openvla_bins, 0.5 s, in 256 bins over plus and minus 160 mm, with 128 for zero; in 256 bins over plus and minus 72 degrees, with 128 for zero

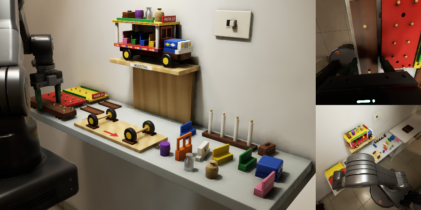R -419 -8 1245, 0 95 32, 66 -24 72, 68. Base. Camera 1222, 1 -95 -32

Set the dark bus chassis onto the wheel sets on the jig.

128 127 128 128 128 128 106 128 128 128
